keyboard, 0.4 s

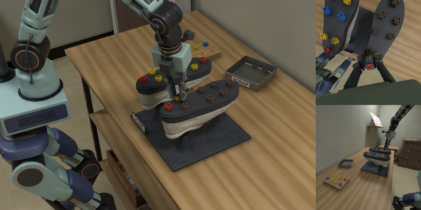R 14 819 1105, 9 98 18, 90 0 -44, 22. Base. Camera 1044, -3 62 79, 100 6 0

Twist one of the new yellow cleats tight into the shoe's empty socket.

> f3 w1 e8 x22
